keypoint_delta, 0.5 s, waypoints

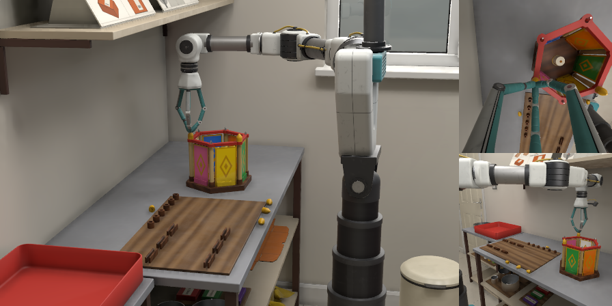R -141 586 2425, -1 100 0, 82 1 -58, 0, tips 0 -5 199, 4 2 197, -4 2 198. Base. Camera 793, 0 27 96, 100 1 0

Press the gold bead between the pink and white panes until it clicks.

R501501502500500500500499500t500505499i496498499m506497498 B500500500
